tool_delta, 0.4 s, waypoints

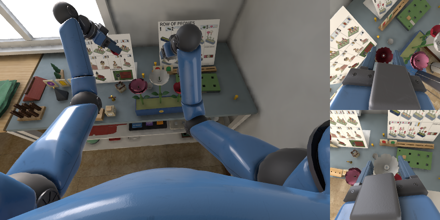R 26 424 528, -19 75 64, 94 -4 33, 72. L -241 449 604, 46 82 33, 59 0 -81, 49. Base. Camera 792, 0 87 49, 100 0 0

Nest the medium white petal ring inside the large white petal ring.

R473430460511512496490 L500500500500500500491 B500500500
